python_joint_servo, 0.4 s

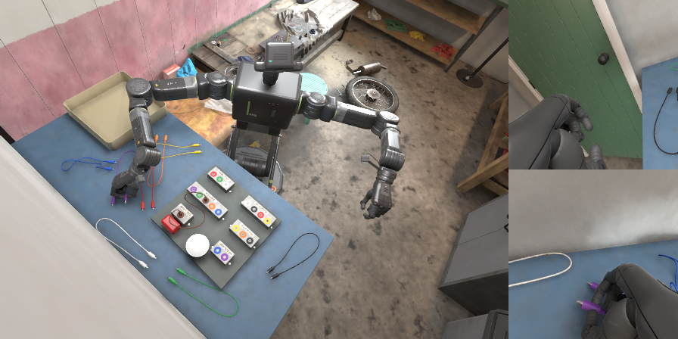R joints 104 67 -99 96 47 -78 116, 588 -476 23, 36 6 -93, 28 -96 4, 1, tips 18 35 105, 19 57 107, 7 44 72, -10 40 63, -21 39 57. L joints 106 87 -77 102 89 -50 19, 538 434 191, 36 -21 -91, -93 0 -37, 11, tips 17 -29 106, 18 -65 108, 6 -43 74, -10 -40 66, -22 -39 60. Torso joints 183. Base. Camera 1012 -33 1103, -53 4 -85, -14 98 13
right.servo_j([1.815, 1.175, -1.734, 1.673, 0.826, -1.356, 2.024])
right.gripper.move(0.001)
right.move_thumb(0.018, 0.035, 0.105)
right.move_index(0.019, 0.057, 0.107)
right.move_middle(0.007, 0.044, 0.072)
right.move_ring(-0.010, 0.040, 0.063)
right.move_little(-0.021, 0.039, 0.057)
left.servo_j([1.853, 1.520, -1.337, 1.789, 1.554, -0.872, 0.337])
left.gripper.move(0.011)
left.move_thumb(0.017, -0.029, 0.106)
left.move_index(0.018, -0.065, 0.108)
left.move_middle(0.006, -0.043, 0.074)
left.move_ring(-0.010, -0.040, 0.066)
left.move_little(-0.022, -0.039, 0.060)
torso.move(0.183)
base.move(0.000, 0.000, 0.000)

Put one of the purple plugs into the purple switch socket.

right.servo_j([1.879, 1.149, -1.742, 1.785, 0.761, -1.464, 1.835])
right.gripper.move(0.000)
right.move_thumb(0.018, 0.042, 0.102)
right.move_index(0.021, 0.048, 0.105)
right.move_middle(0.007, 0.044, 0.067)
right.move_ring(-0.009, 0.040, 0.058)
right.move_little(-0.021, 0.039, 0.053)
left.move_thumb(0.017, -0.028, 0.106)
left.move_index(0.018, -0.066, 0.108)
left.move_ring(-0.010, -0.040, 0.067)
left.move_little(-0.021, -0.039, 0.060)
